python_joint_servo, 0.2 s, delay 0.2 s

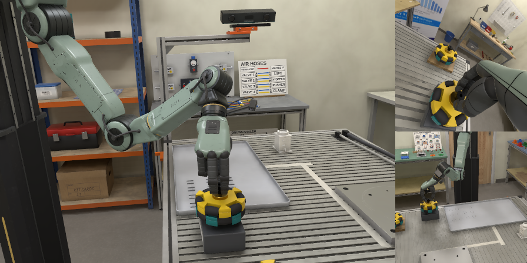R joints 15 31 94 -39 -110 58, 625 -261 152, 0 0 -100, -1 -100 0, 19, tips 19 37 148, 31 75 150, 8 75 150, -13 51 67. Torso joints 731. Base. Camera 687 -980 517, -15 94 -30, 99 14 -4
arm.servo_j([0.255, 0.545, 1.636, -0.672, -1.917, 1.009])
arm.gripper.move(0.019)
arm.move_thumb(0.019, 0.037, 0.148)
arm.move_index(0.031, 0.075, 0.150)
arm.move_middle(0.008, 0.075, 0.150)
arm.move_ring(-0.013, 0.051, 0.067)
torso.move(0.731)
base.move(0.000, 0.000, 0.000)

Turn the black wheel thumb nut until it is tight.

arm.servo_j([0.352, 0.435, 1.832, -0.372, -1.721, 0.484])
arm.gripper.move(0.027)
arm.move_thumb(0.019, 0.033, 0.148)
arm.move_index(0.031, 0.079, 0.150)
arm.move_middle(0.008, 0.080, 0.150)
arm.move_ring(-0.013, 0.051, 0.068)
